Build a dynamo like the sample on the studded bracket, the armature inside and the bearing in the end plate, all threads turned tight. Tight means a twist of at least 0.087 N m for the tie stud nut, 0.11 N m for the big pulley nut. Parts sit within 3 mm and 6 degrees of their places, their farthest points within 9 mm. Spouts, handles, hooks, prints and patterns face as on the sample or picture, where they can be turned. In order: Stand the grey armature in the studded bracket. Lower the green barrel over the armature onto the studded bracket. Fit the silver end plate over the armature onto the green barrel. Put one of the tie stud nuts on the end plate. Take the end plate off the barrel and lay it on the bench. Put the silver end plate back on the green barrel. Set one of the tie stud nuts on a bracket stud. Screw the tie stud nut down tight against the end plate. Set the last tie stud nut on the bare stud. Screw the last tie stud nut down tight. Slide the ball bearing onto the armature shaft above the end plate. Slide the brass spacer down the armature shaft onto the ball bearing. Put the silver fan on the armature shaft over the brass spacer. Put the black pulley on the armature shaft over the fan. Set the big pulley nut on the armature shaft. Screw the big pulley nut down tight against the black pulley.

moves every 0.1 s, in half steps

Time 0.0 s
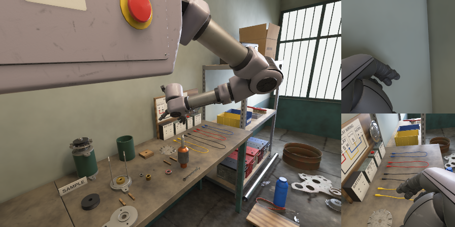C517 R494574453448574543577517562096t515488623i526605624m505606625r484606622l460602603e568519378 L301586337448581528578532554096t515512623i526395624m505394625r484394622l460398603e393556269

hold
L505492501501502502500
L515478505505504504500
L527460507509506506500
L540446508511508510500
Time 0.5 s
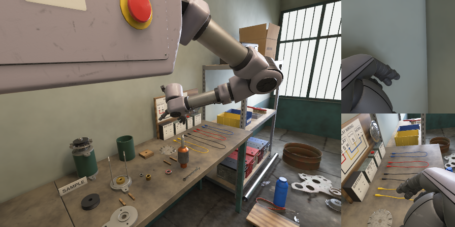C517 R494574453448574543577517562096t515488623i526605624m505606625r484606622l460602603e568519378 L305580338446578533578532553096t515512623i526395624m505394625r484394622l460398603e395556267

L539446507511508510500
L534456505509506506500
L518474503505504504500
L508490502
hold
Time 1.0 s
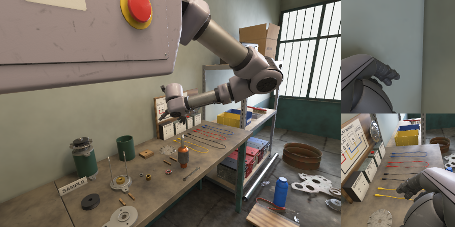C517 R494574453448574543577517562096t515488623i526605624m505606625r484606622l460602603e568519378 L311572339444573539579533552096t515512623i526395624m505394625r484394622l460398603e400557262

hold
hold
B498498500
B494494500
B489488500
B483482500
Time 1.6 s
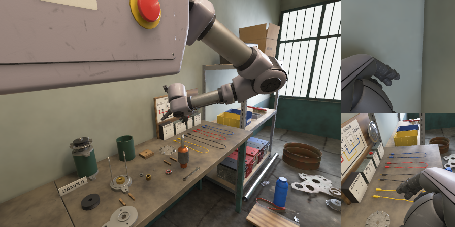C517 R498574453448574543577517562096t515488623i526605624m505606625r484606622l460602603e571519378 L315572339444573539579533551096t515512623i526395624m505394625r484394622l460398603e403557262

B476475500
B470470500
B466465500
B462460500
B458455500
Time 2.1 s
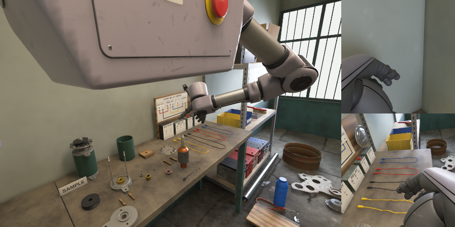C517 R522574454448574543577517562096t515488623i526605624m505606625r484606622l460602603e593519378 L338572339444573539579533551096t515512623i526395624m505394625r484394622l460398603e425556263

B454452500
B451449500
L502500499 B450449499
B448446499
B448446500
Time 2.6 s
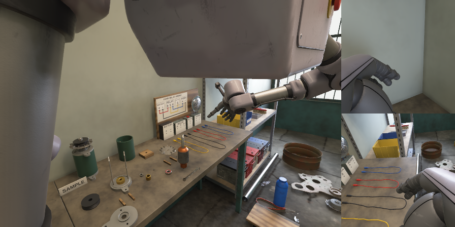C517 R559574454449574543577517562096t515488623i526605624m505606625r484606622l460602603e630519378 L376572340444573539579533551096t515512623i526395624m505394625r484394622l460398603e461556263

B449446500
B449446500
B451448500
B453451500
B457455500
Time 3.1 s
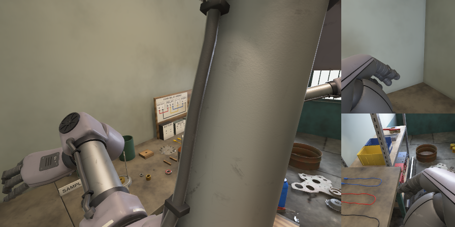C517 R596574454448574543577517562096t515488623i526605624m505606625r484606622l460602603e667519379 L412572340444573539579533551096t515512623i526395624m505394625r484394622l460398603e498556263

B459458500
B463462500
B468467500
B473472500
B478477500
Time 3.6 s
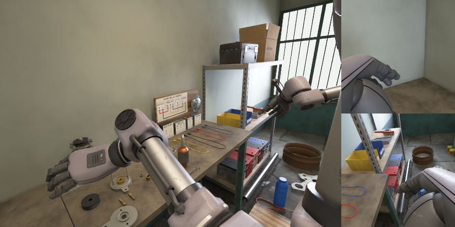C517 R620574454448574543577517562096t515488623i526605624m505606625r484606622l460602603e693519379 L437572340444573539579533551096t515512623i526395624m505394625r484394622l460398603e524556263

B485484499
B491490500
hold
hold
hold
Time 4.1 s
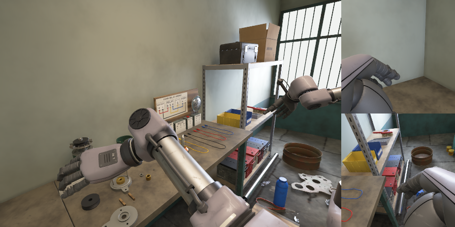C517 R625574454448574543577517562096t515488623i526605624m505606625r484606622l460602603e699519379 L441572340444573539579533551096t515512623i526395624m505394625r484394622l460398603e530556264

hold
hold
R496504505498492492500 L488482507503502510500
R490510511493484485500 L474460516506506522500
R480516517490474476500 L460432527508510537500
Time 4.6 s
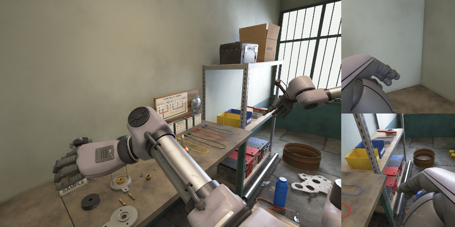C517 R624576456451579537573514567096t515488623i526605624m505606625r484606622l460602603e698520380 L438567343438566542577540550096t515512623i526395624m505394625r484394622l460398603e530556264

R472520519487466471500 L453412535510514548500
R465522519486460469500 L458402539509518550500
R460520519485456472500 L468398543509522553500
R455516515486454473500 L480402545507524550500
R452514513487450475500 L490404548504526549500
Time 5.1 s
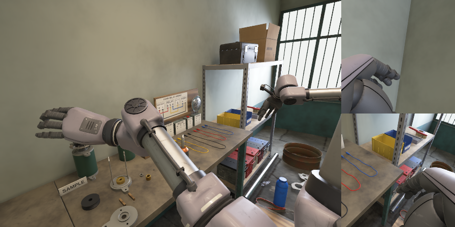C517 R614581459464593510546508588096t515488623i526605624m505606625r484606622l460602603e687533381 L429540354425532559561568541096t515512623i526395624m505394625r484394622l460398603e525556268

R448510510489448478500 L498408550499528549500
R448506510490448480500 L508416551496530547500
R443500511492446484500 L517426555492534545500
R440496508494444487500 L522436557487536541500
R440492508497442488500 L533454559482538536500
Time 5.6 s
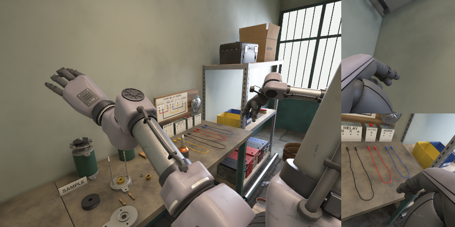C517 R600582461479597489502511599096t515488623i526605624m505606625r484606622l460602603e673544386 L433520369437510577539590520096t515512623i526395624m505394625r484394622l460398603e521555272

R440490508500444488500 L542474559479540531500
R437486508502442492500 L560498560477544523500
R437482508504442495500 L570516558474546516500
R437478508507442496500 L573524552473546514500
R437474508511444498500 L566526544470544516500
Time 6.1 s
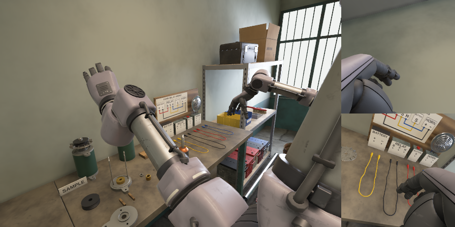C517 R584578463492599485453509588096t515488623i526605624m505606625r484606622l460602603e658549392 L450522384468520593523597487096t515512623i526395624m505394625r484394622l460398603e520555275

R434472507512444500500 L550528533465540519500
R437470508514444501500 L534534526460534519500
R434466507517446501500 L518540515455526518500
R434462507518446503500 L511548507451522516500
R436460506521446504500 L502554496449518512500
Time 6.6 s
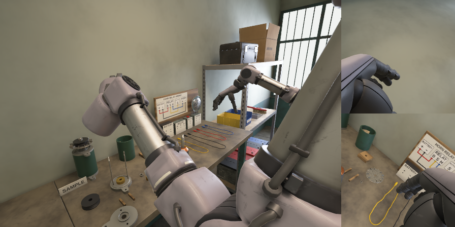C517 R568569465495600497417498556096t515488623i526605624m505606625r484606622l460602603e643551398 L457534388486551585500586448096t515512623i526395624m505394625r484394622l460398603e515554278

R437458508522448505500 L493558488447514509500
R436456506525448506500 L486558476445508505500
R438454505526450508500 L480556467444502504500
R451460504521460508500 L474552457444496501500
R464470503516472507500 L469550449443492499500
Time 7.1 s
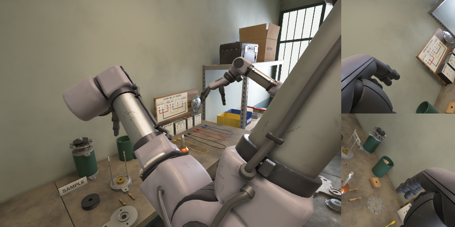C517 R553558467488598514402486515096t515488623i526605624m505606625r484606622l460602603e630549403 L452549379486585551496551414096t515512623i526395624m505394625r484394622l460398603e510552282

R480484502509486504500 L467542441445488498500
L468536435447484497500
L475524443458484497500
L482514459470486497500
L490506476483492499500
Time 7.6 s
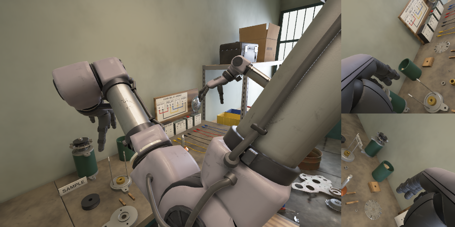C517 R551557467486598516402484511096t515488623i526605624m505606625r484606622l460602603e628549404 L445557364485598515509517402096t515512623i526395624m505394625r484394622l460398603e507550285

hold
hold
hold
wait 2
R500496496500500504500t500503501i500497501m500497500r500497500l501498501 Lt500497501i500503501m500503500r500504500l501502501
R497494490502502511500t500507501i499493501m500493500r501493500l501495503 Lt500494501i499507501m500507500r501507500l501505503
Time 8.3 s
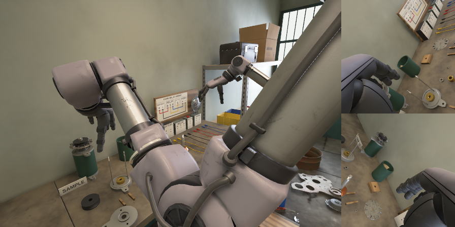C517 R551557467485598516402483511096t515488623i526605625m505606625r484605622l460601604e629549404 L445557364485598514509516402096t515512623i526395625m505394625r484395622l460399604e506550286

R491490482502506522500t500510501i499491501m500490500r501490500l502493503 Lt500495501i499507501m500505500r500505500l501507503
R486486473503510531500t500510500i499490500m500489500r501490500l501494503 Lt500496500i500505500m500505500r500505500
R483480464504512542500t500510500i499491500m500489500r501490500l501494503 Lt500498500i500499500m500501500r500504500l500501500
R480478459504514549500t500510500i499490500m500489500r501490500l501494503 Lt500487502i500505501m500504500l500500501
R479478457503516552500t500511500i499490500m500490500r501489500l502492502 Lt500498500i500501500m500501500r500501500
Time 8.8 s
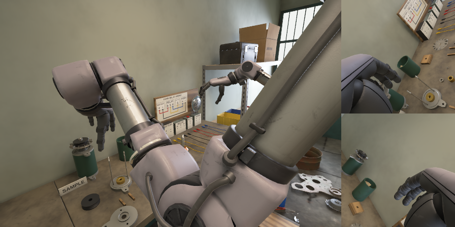C517 R546552460459589521413455519069t515504624i524589626m505589625r485589622l463592608e639553394 L445557364485598514509516402086t515503625i525402626m505401625r485403622l462404606e506550286

R479478457503516552500t500511500i499490500m500490500r501489500l502491501 Lt500496500i500501500m500501500r500501500
R482482462505514546500t500511500i499490500m500489500r501489500l502491500 Lt500485500i500506500m500505500
R483484468503512540500t500501500i500497500m500497500r500495500l501493499 Lt500501500i500499500m500501500
R487488478503508528500t500512498i500494499m500497499r500495500l501493499 Lt500506499i500499499m500501500
R492492486501506518500t500499500i500498500m500498500r500499500l500501500 Lm500499500
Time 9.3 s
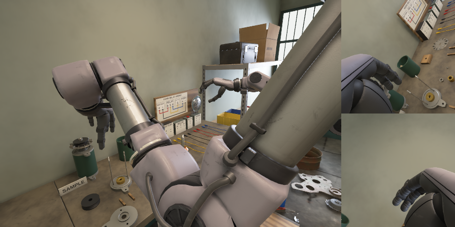C517 R541547451432567530438426525046t515517624i523577626m505578625r487576622l466577609e640558375 L445557364485598514509516402078t515498625i525405626m505404625r485404622l462405607e506550286

R498498492501502509500t500502500i500496500m500495500r500497500l500499500
R499500498i500499500m500499500r500498500l501497500
Rt501520496i499490498m500496499
Rt500501500i500499500m500499500l500499500
Rt500500501i500499500l500499500
